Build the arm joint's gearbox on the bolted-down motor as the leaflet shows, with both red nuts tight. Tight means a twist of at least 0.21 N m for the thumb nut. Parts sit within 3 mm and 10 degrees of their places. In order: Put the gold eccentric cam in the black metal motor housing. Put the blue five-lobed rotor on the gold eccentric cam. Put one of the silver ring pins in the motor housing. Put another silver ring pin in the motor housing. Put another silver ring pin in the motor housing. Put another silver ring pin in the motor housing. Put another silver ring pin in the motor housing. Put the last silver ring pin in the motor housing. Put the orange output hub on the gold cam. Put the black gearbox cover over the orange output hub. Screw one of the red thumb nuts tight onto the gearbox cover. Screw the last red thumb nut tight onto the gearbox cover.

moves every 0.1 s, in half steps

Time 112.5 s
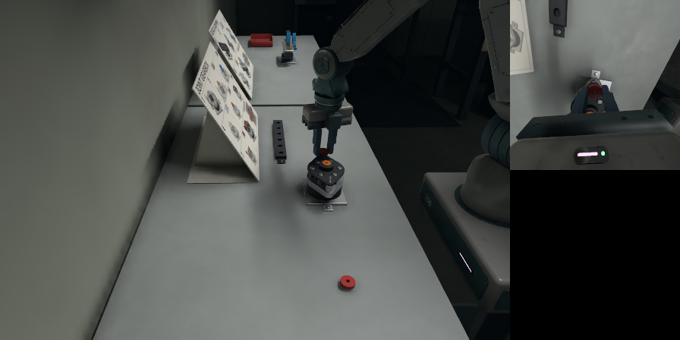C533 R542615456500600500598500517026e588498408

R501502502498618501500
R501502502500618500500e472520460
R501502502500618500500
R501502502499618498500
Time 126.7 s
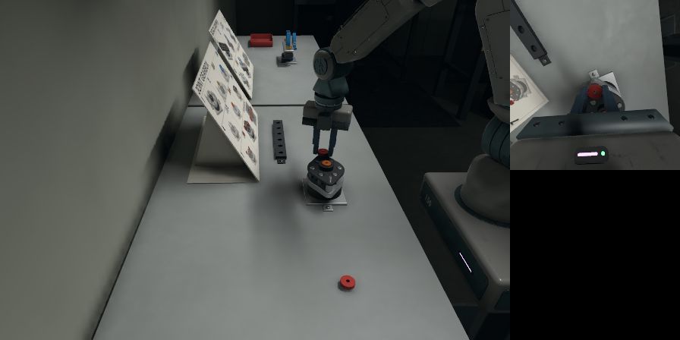C533 R542615456500600500592500460027e585500404

R500502500500588500500
R500502500500568500500
R500502500500558500500
R500502500500556500500
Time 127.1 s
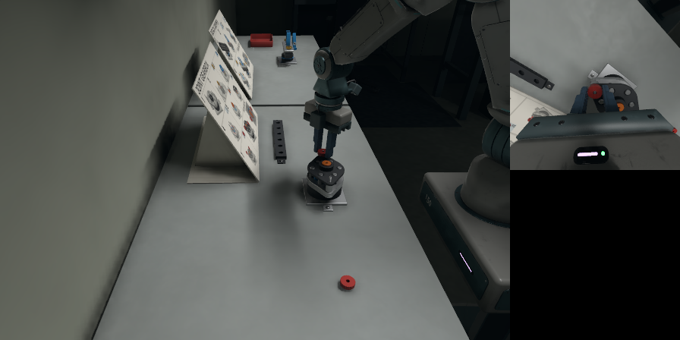C533 R542615456500600500562500422027e581503398

R500502500500556500500
R500502500500552500500
R500502500500540500500
R500502500500528500500
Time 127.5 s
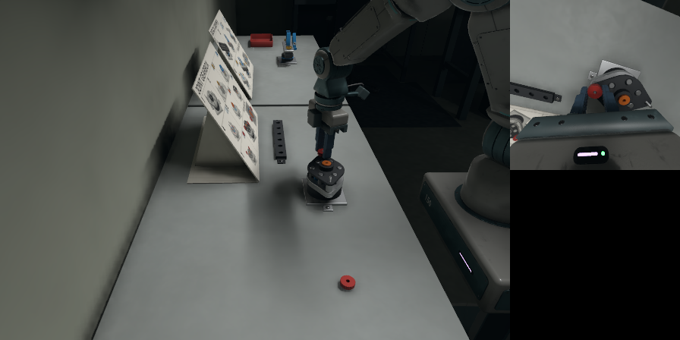C533 R542615456500600500535501406027e579505394

R500500500500492500500
hold
hold
hold
hold
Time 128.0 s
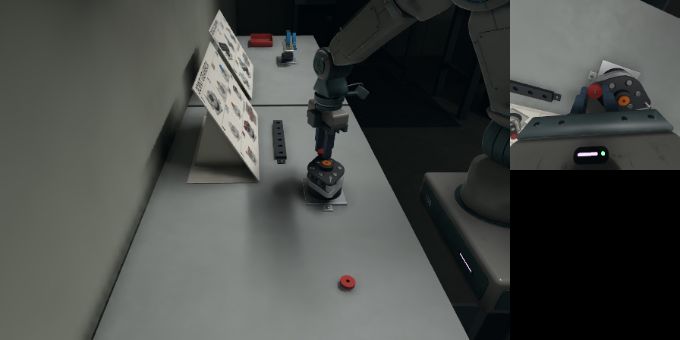C533 R542615456500600500540501408027e579505394

R500500500500508500500
R500500500500516500500
R500500500500514500500
hold
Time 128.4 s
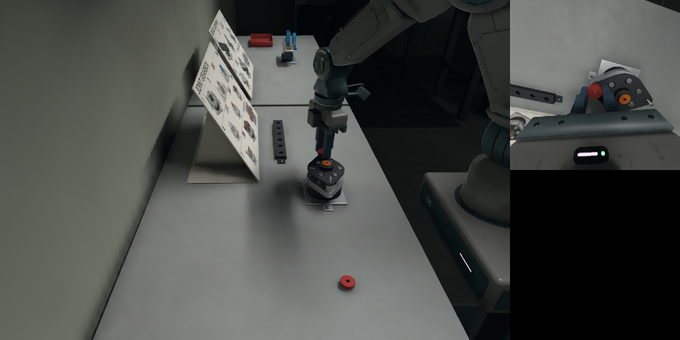C533 R542615456500600500534500406026e579505394

hold
R501500502500506500500
R501500502500510500500
hold
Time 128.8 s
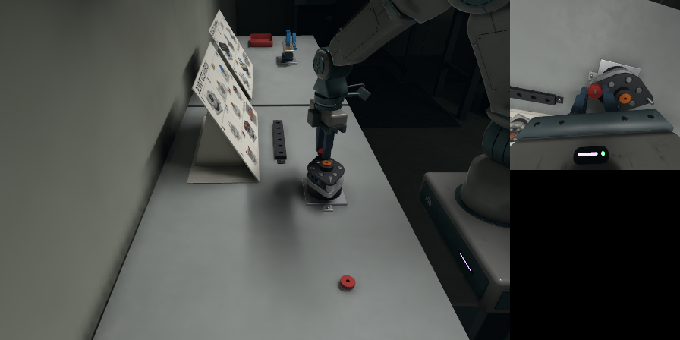C533 R542615456500600500530500405026e579506394

hold
R500500500500506500500
R500500500500512500500
R500500500500516500500
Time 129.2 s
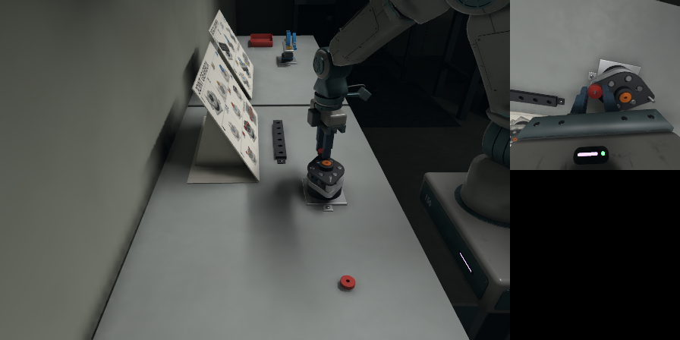C533 R542615456500600500526500403026e578506393

R500500500500514500500
R500500500500510500500
hold
hold
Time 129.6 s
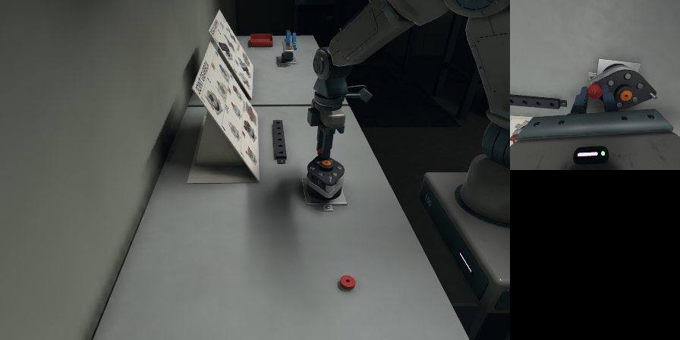C533 R542615456500600500520500402026e578507392

R500500500500502500510
R500496500
R500476496500496500500
R500456485500486500500
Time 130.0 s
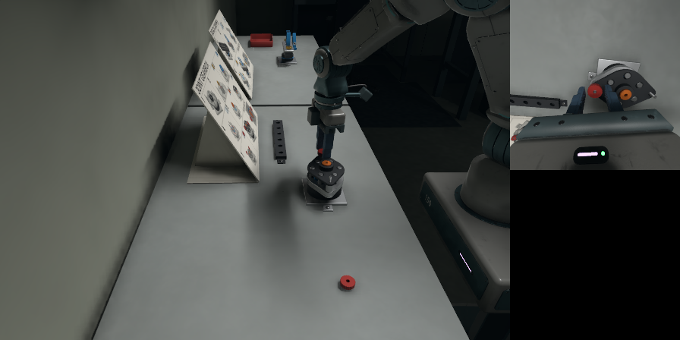C533 R542614455500600500520500402036e579506392

R500458447500454500500
R500476410500420500507
R501492385500400500500
R502498382500396500500
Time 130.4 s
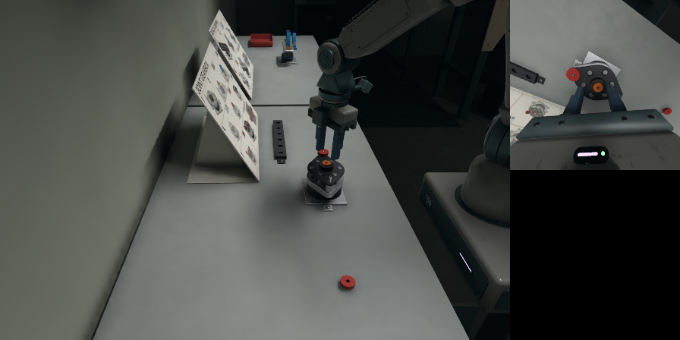C533 R542608440500600500562500422043e594498390

R501500383500394500500
R500498381500394500500
R500498381499396498500
R501500383499396498500
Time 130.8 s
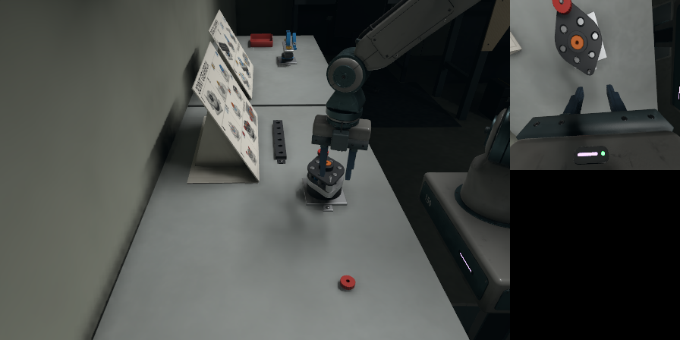C533 R543608416500600501599500485043e606493392

R501500383498396501500e525494497
R501498383498396501500
R502500382498396501500
R501504383500396500500
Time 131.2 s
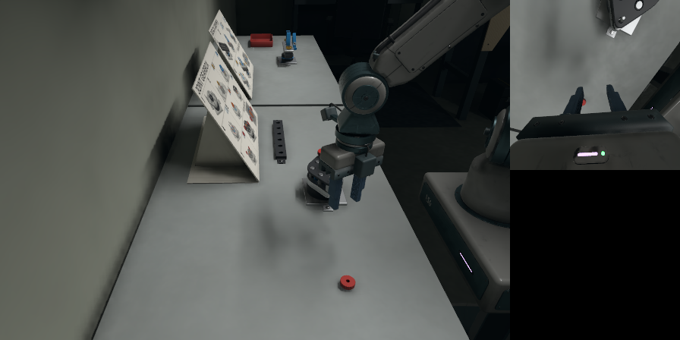C533 R543608392500600500583500555043e610492391

R501516387500400500500
R501534394499406498500
R500566419497428499500
R499586445498450501500
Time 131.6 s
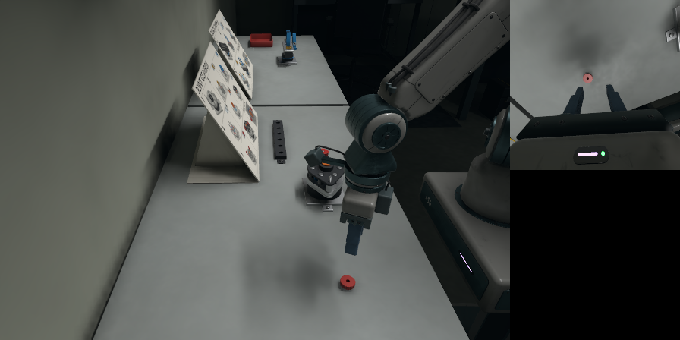C533 R543615371500600500533499594043e606496383

R502582475498476501500
R500560491
R500532500498500501500
hold
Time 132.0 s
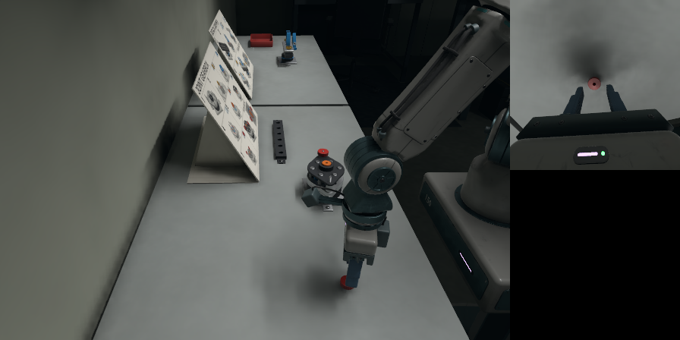C533 R543628368500600500523500597043e598501377

R501500502500500500500
R501498502
hold
R498506501500494500500
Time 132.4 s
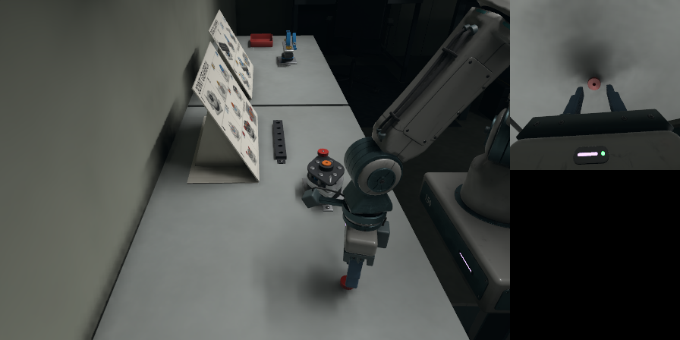C533 R543628368500600500523500597043e598501377

R494518501500484500500
R492526502500480500500
R496528500
R500522500
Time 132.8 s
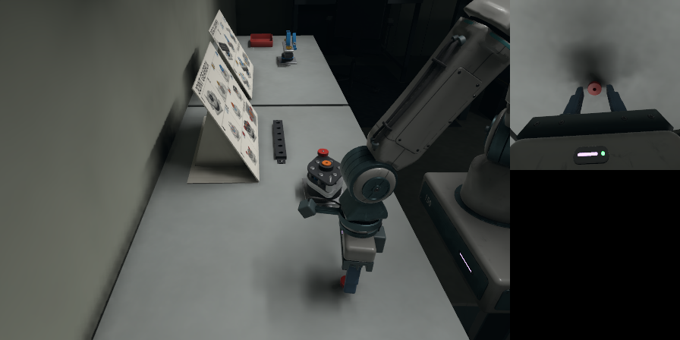C533 R542632368500600500513500599043e594503376

R500514500
R500506500
hold
hold
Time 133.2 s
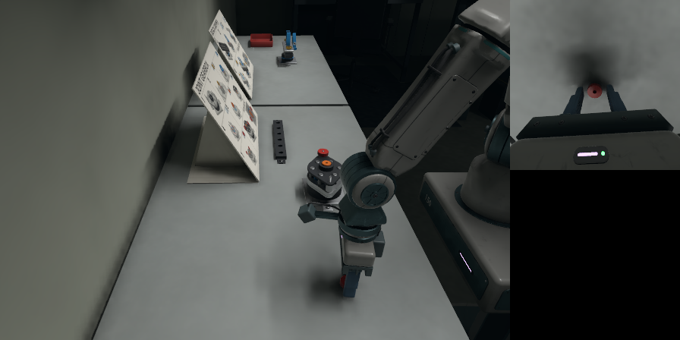C533 R542634368500600500513500599043e593504375

R500500500500500500460
R501500502500500500460
R500500500500500500460
hold
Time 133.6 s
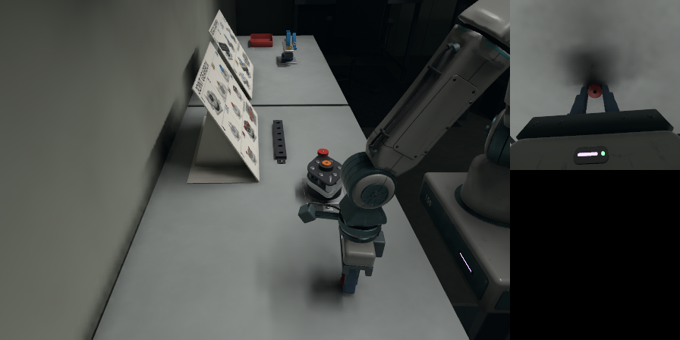C533 R542634368500600500513500599027e593504375

hold
hold
R501474502
R499446503e537478514
R499416503500496500500
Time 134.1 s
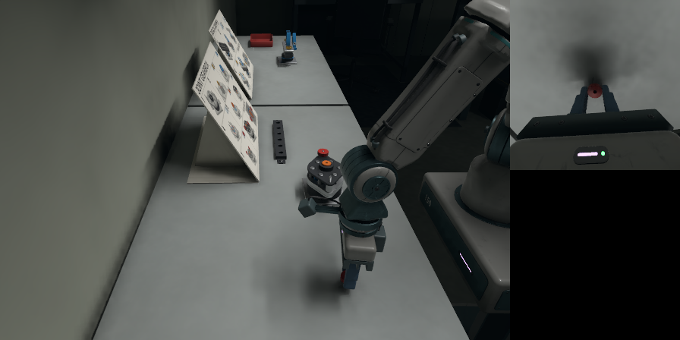C533 R542629368500600500513500599027e596502377

R500402509500488500500
R500402529500462500500
R501416555500436500500
R500446571500414500500
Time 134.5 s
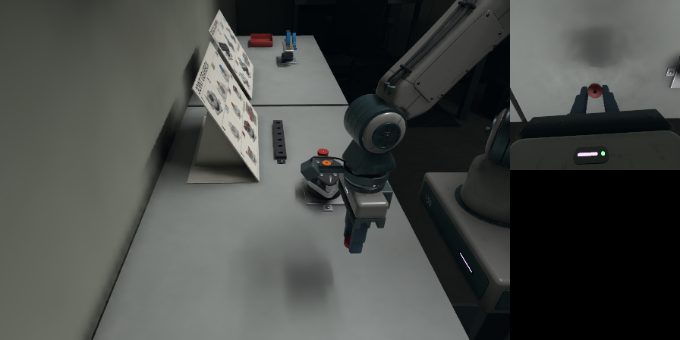C533 R542610374500600499488501599027e607494389

R499474578502404499500
R500492581503398501500
R499498582501396502500
R500498581501396502500
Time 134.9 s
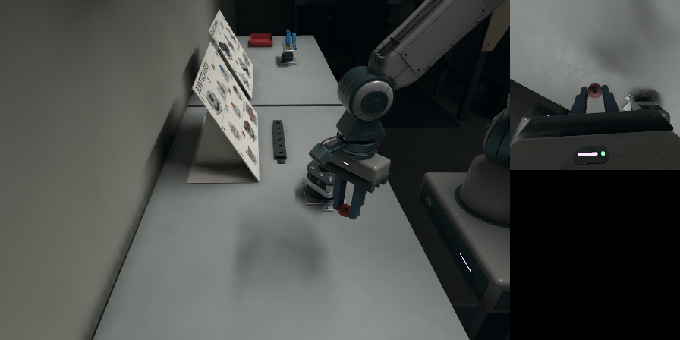C533 R542607390500600500427500569027e608491399

R500500581500398500500
R500500581500398500500
R500500581500398500500
R500500581501396502500
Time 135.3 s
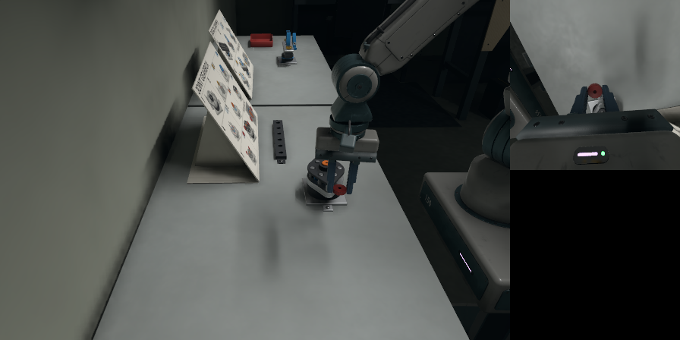C533 R542607406501600499400501504027e608490406

R500500581501396502500
R500502581501398502500e493500514
R498504576501404502500
R498514556503426501500
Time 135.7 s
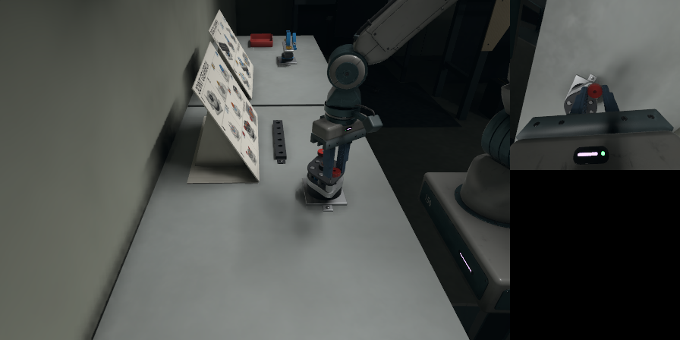C533 R542607422500600499421500439027e607490409

R500522538503454501500
R501518517500478500500
R501508506500492500500
hold
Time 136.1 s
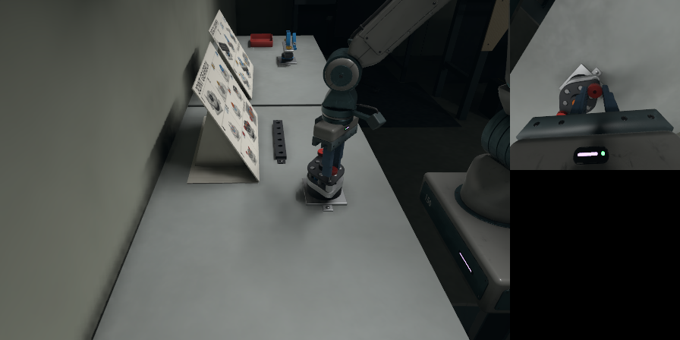C533 R542611427500600500436500423027e604491410

hold
hold
R499502498
R499506498
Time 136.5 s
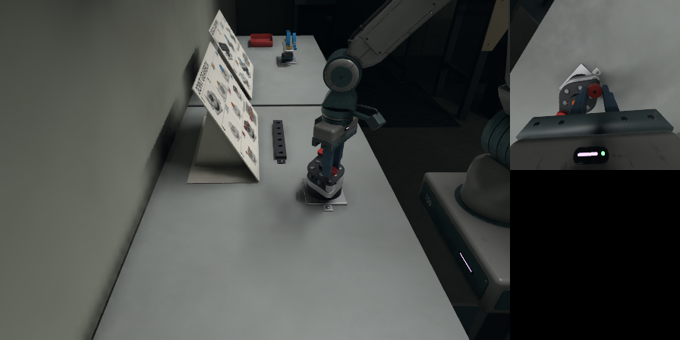C533 R542611427500600500436500423027e603491410

R499510498
R500510500
R500510500
R500512500
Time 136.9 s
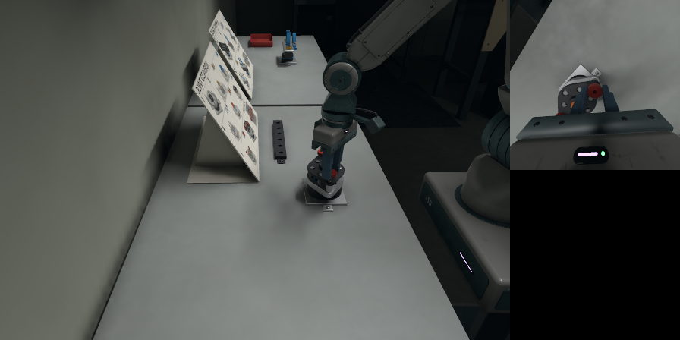C533 R542613427500600500436500423027e602492410

R500514500
R500512500
R500508500
hold
hold
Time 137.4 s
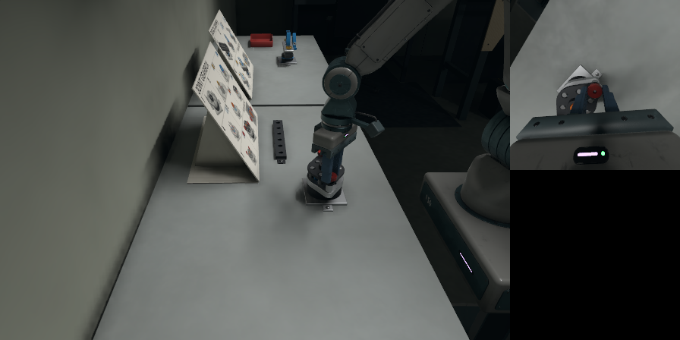C533 R542615427500600500436500423027e600492410

R497504499500546500500
R497504499500592500500
R497504499500616500500
R497504499498616501500
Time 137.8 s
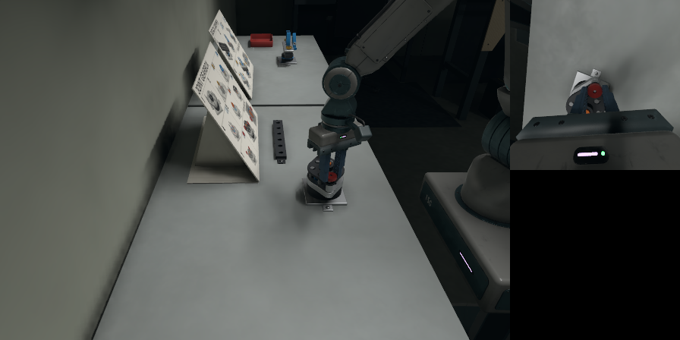C533 R542615427500600500407500463027e600493408

R497504499498618501500e492504477
R497504499500618500500
R497504499500618500500
R497506499500618500500
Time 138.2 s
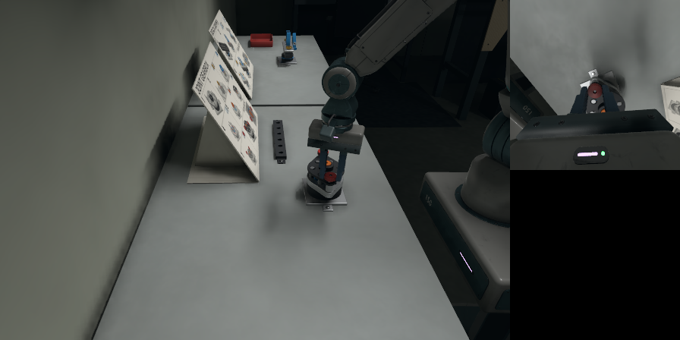C533 R542615427500600500409500542027e599493404

R497506499500620500500
R496506500500620500500e488510466
R496506500500618500500
R496506500500618500500
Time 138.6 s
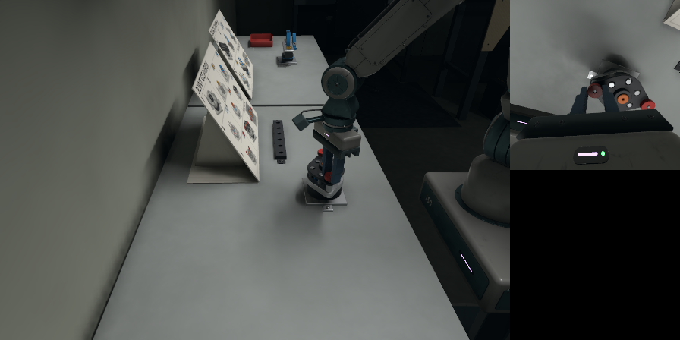C533 R542615427500600500469500595027e598494398

R496506502498618501500e484514461
R496506502498620501500
R496506502500620500500
R496506502500618500500
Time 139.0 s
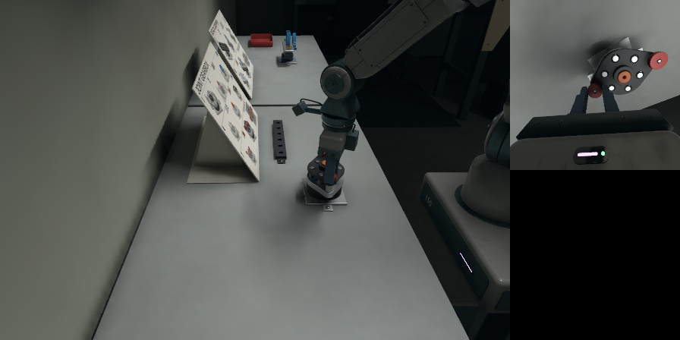C533 R542614427500600500548500588027e596497390

R496506502500618500500e478528444
R497506503500618500500
R497506503502620499500
R497508503502620499500e472540436
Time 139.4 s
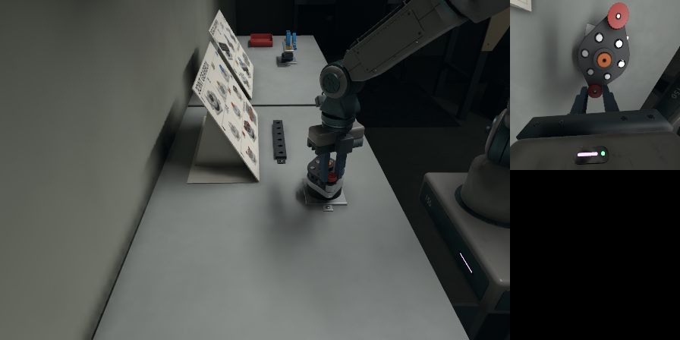C533 R542614426500600499597500525027e593502379

R497508503502618499500e470546435
R498508505502618499500e470550435
R498508505502618499500e471554438
R500508504502620499500e470558441
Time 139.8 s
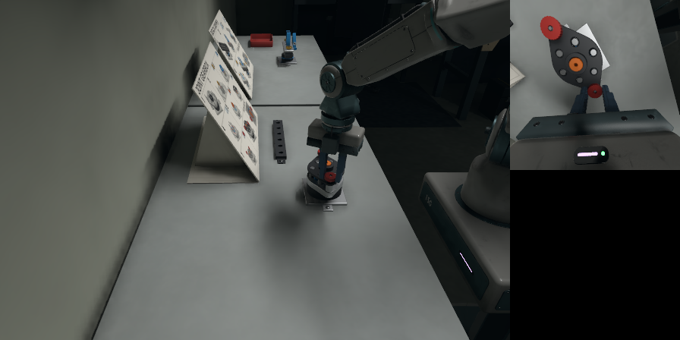C533 R542614426500600499585500447027e588511367

R500508504502620499500e470560445
R500508504502620499500e469562448
R500508504502618499500e470562454
R500508504502610499500e473560462
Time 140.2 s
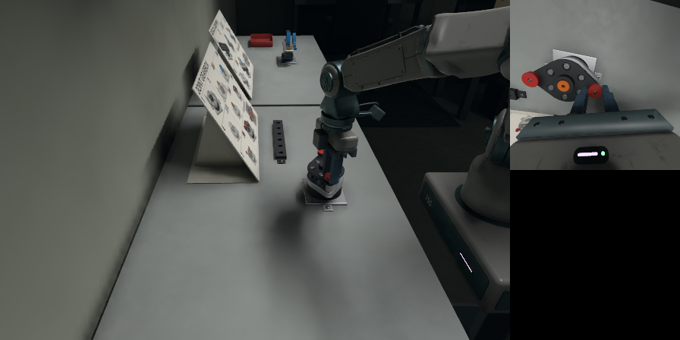C533 R542614426500600500518500402027e583522357

R500508504502572499500e480542476
R500508504502532499500e489522490
Re495508498
hold
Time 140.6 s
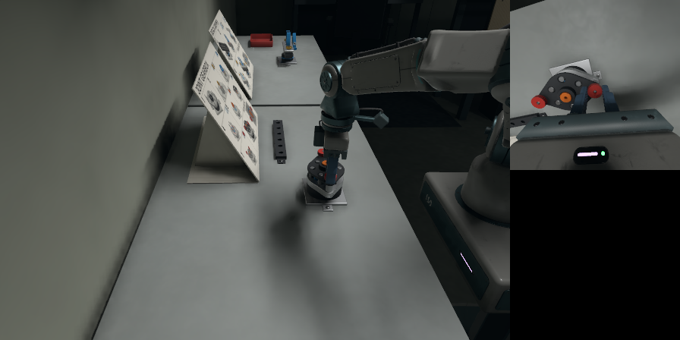C533 R542614426500600500486500401027e581527354

hold
R498500501500500500500
hold
hold
hold
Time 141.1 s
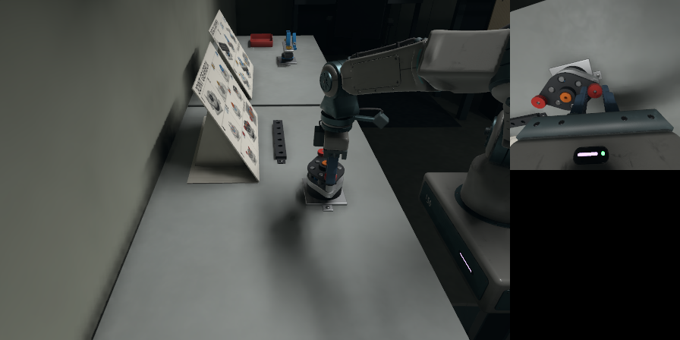C533 R542614426500600500486500401027e582527354

R500500500
hold
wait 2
R501504502500456500510
R500506504500414500500
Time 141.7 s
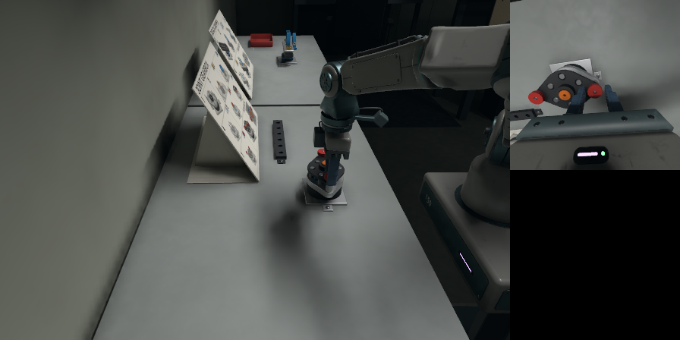C533 R542615426500600500505500400037e582525355

R502504504500390500500
R500500500500390500500e523450540
R501498497500388500500
R500498500500388500500
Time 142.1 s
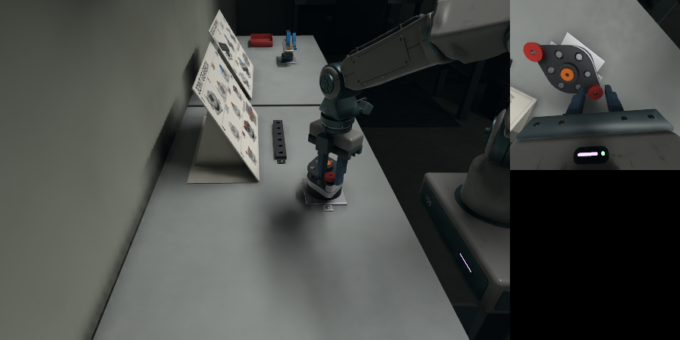C533 R542615427500600500573500432037e586515363

R500498500500388500500e524452551
R500498500500390500500
R499498498500390500500
R500498500498390501500e522460556
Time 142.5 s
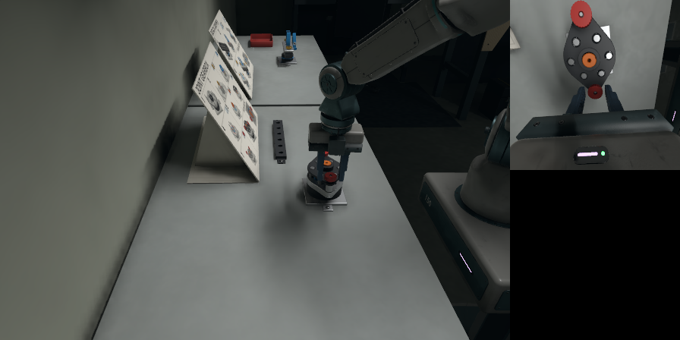C533 R542615427500600500600500503037e591505374

R500500500498388501500
R500500500500388500500
R500498500501388502500
R500498500501390502500e517478547
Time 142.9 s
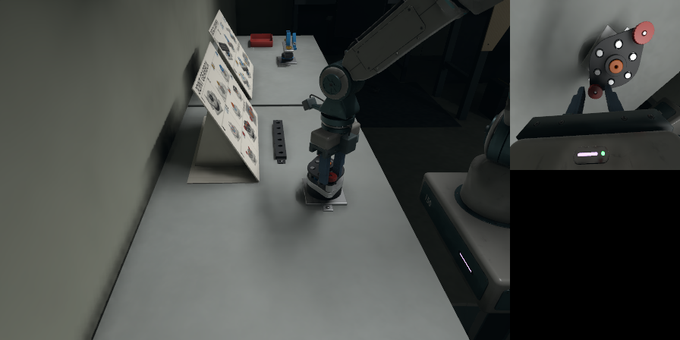C533 R542615427500600500568500573037e595499386

R502500499500390500500
R499500498500390500500
R500498500500390500500
R500498500500390500500
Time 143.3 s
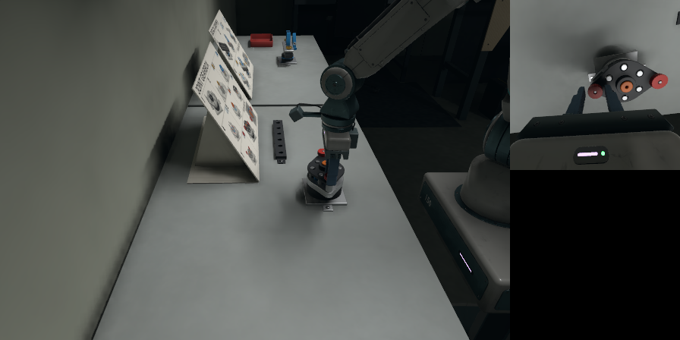C533 R542615427500600500498500600037e597495395

R500500500500388500500e506492528
R500500500500388500500
R500500500500390500500
R500500500500390500500
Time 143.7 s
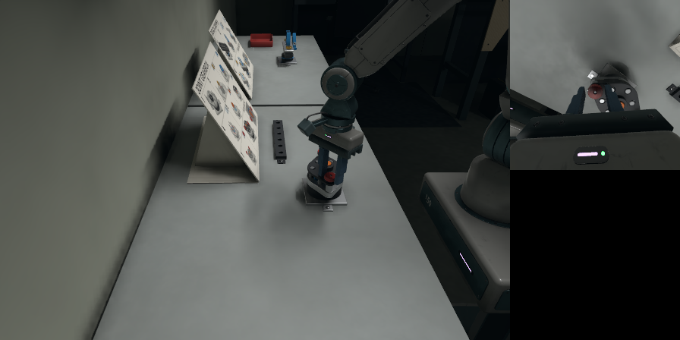C533 R542615427500600500428500570037e599494401

R500500500501388502500
R500500500501396502500
R500500500500432500500
R500500500
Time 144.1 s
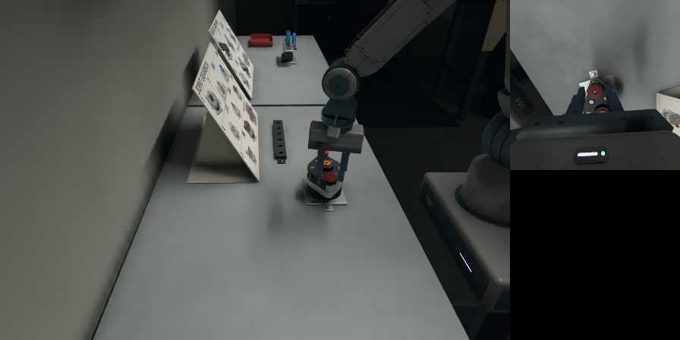C533 R542615427500600500402500518037e600493406

hold
R500500500500500500463
hold
R500500500
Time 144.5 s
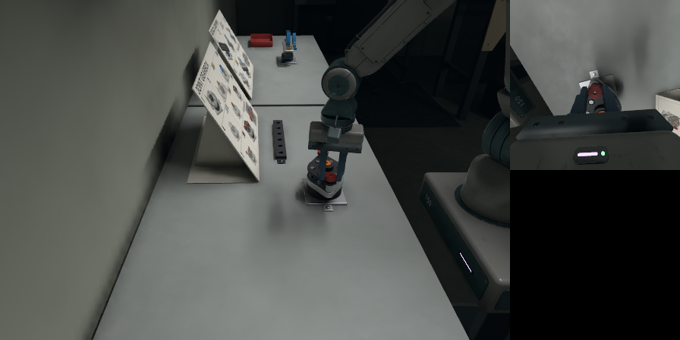C533 R542615427500600500401500517027e600493406

hold
R500500500500508500500
R500500500500546500500e498502486
R500500500500588500500
R500500500500614500500
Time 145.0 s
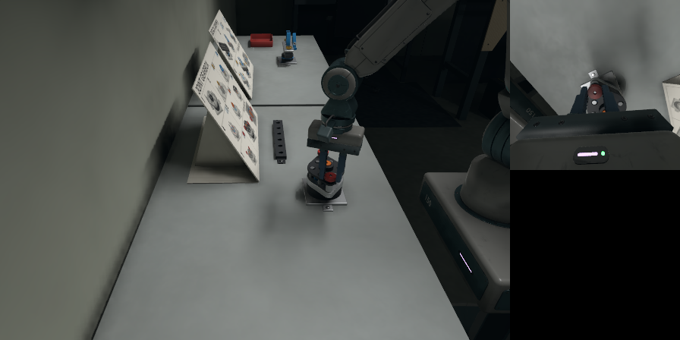C533 R542615427500600500411500545027e599493404

R500500500500618500500
R500500500500618500500e492506468
R500500500500618500500
R500502500500618500500
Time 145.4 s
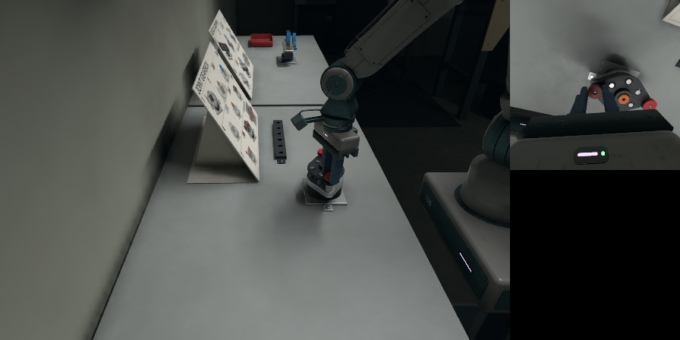C533 R542615427500600500473500596027e598494398

R502502499500618500500e490512460
R502502499500618500500
R502502499499616498500
R502502499499616498500e483522450
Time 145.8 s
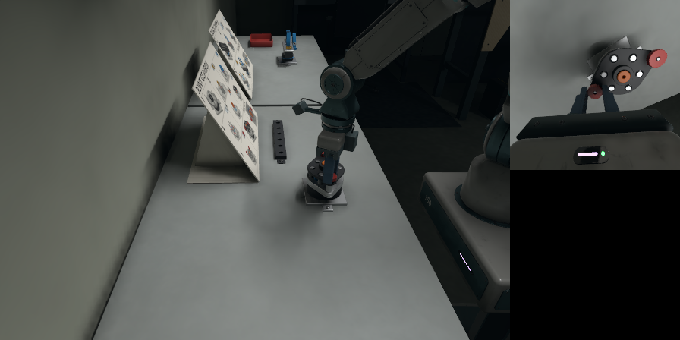C533 R542615427500600500552500585027e596497390

R502502499500618500500
R502502499500618500500e480530439
R502502499500618500500
R502502499499618498500
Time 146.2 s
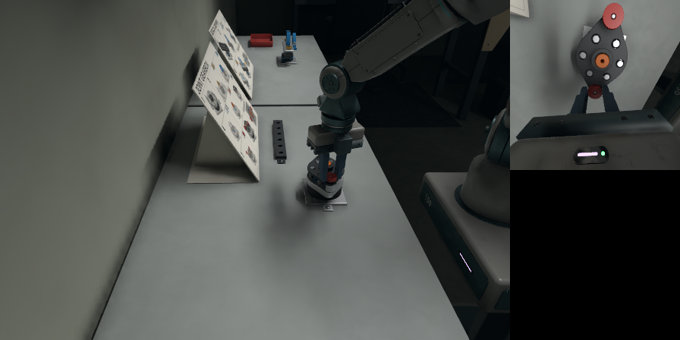C533 R542615427500600500598500520027e593503378

R500504500499618498500e474544439
R500504500500618500500
R500504500500618500500
R500504500500618500500e470556441
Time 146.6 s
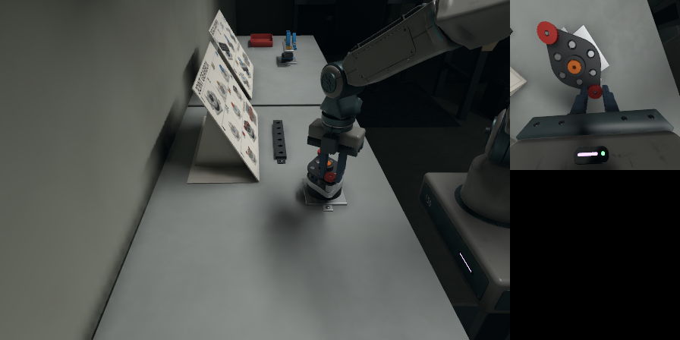C533 R542615427500600500581500441027e588511367

R500504500501616497500
R498504501501616497500
R498504501500618500500
R498504501500618500500e474562459
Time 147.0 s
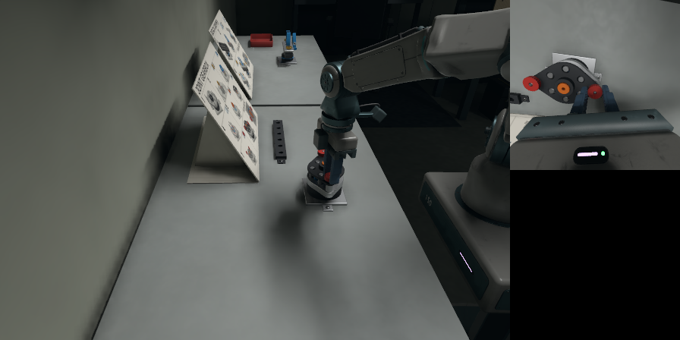C533 R542614426500600500512500401027e583522356

R499504503500618500500
R499504503500618500500
R499504503500610500500e475558474
R499504503500572500500
